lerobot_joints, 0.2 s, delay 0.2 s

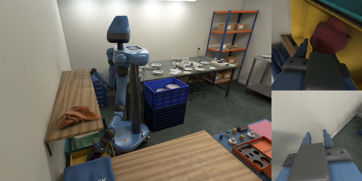R joints 46 4 131 14 -76 -1, 467 -539 946, 75 -44 -50, -57 -81 -15, 44. L joints 62 27 69 35 -68 -145, 476 702 745, 68 15 -72, -70 -15 -69, 59. Torso joints 555. Base. Camera 430 1545 1676, -31 -85 -44, -94 35 -2
{"right_j1.pos": 45.8, "right_j2.pos": 4.2, "right_j3.pos": 130.6, "right_j4.pos": 13.8, "right_j5.pos": -75.9, "right_j6.pos": -1.2, "right_grip.pos": 46, "left_j1.pos": 61.7, "left_j2.pos": 26.7, "left_j3.pos": 68.9, "left_j4.pos": 34.7, "left_j5.pos": -67.7, "left_j6.pos": -144.9, "left_grip.pos": 63, "t1.pos": 555.3, "forward.pos": 0.0, "left.pos": 0.0, "turn_left.pos": 0.0}

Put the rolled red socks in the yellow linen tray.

{"right_j1.pos": 45.8, "right_j2.pos": 4.3, "right_j3.pos": 130.5, "right_j4.pos": 13.8, "right_j5.pos": -75.9, "right_j6.pos": -1.2, "right_grip.pos": 46, "left_j1.pos": 61.3, "left_j2.pos": 27.1, "left_j3.pos": 68.7, "left_j4.pos": 34.6, "left_j5.pos": -67.5, "left_j6.pos": -144.4, "left_grip.pos": 74, "t1.pos": 555.1, "forward.pos": 0.0, "left.pos": 0.1, "turn_left.pos": 0.0}
